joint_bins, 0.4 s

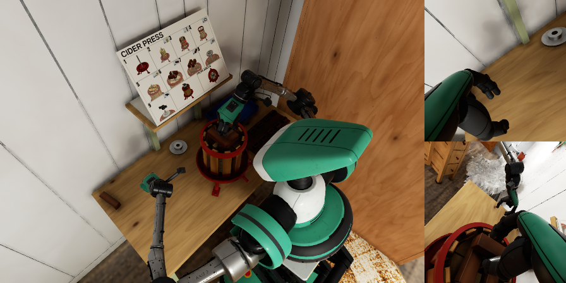R joints 95 41 -47 111 106 -89 -16, 431 -48 346, 5 3 -100, 3 100 3, 39, tips 15 19 125, 24 73 125, 6 74 126, -10 41 61, -21 39 56. L joints 105 81 -92 123 64 -58 50, 528 275 158, 3 -8 -100, -100 2 -3, 46, tips 15 -16 124, 24 -77 125, 6 -77 125, -10 -40 66, -22 -39 60. Torso joints 151. Base. Camera -4 471 1168, 43 -42 -80, -71 -70 -1

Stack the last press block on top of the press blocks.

102 198 155 166 147 144 135 105 128 128 128 128 128 128 128 128 128 128 128 130 128 128 129 135 113 114 105 111 114 181 121 128 128 128 128 128 128 128 128 128 128 128 128 128 128 128 128 128 128 128
